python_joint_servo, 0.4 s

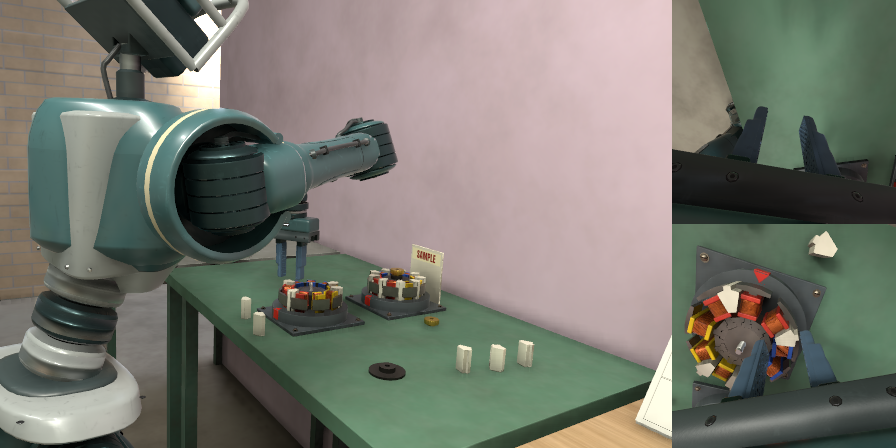R joints 100 -10 -106 73 -76 77 60, 423 124 912, 1 -2 -100, -34 94 -2, 35. L joints 117 71 -119 108 -83 85 -89, 417 367 951, 0 0 -100, 84 -54 1, 35. Torso joints 365. Base. Camera -286 -784 1206, 67 73 -16, 74 -67 5
right.servo_j([1.738, -0.173, -1.846, 1.267, -1.327, 1.351, 1.041])
right.gripper.move(0.035)
left.servo_j([2.047, 1.247, -2.074, 1.880, -1.446, 1.475, -1.551])
left.gripper.move(0.035)
torso.move(0.365)
base.move(0.000, 0.000, 0.000)

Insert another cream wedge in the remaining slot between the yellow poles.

right.servo_j([1.802, 0.112, -1.849, 1.523, -1.327, 1.346, 1.090])
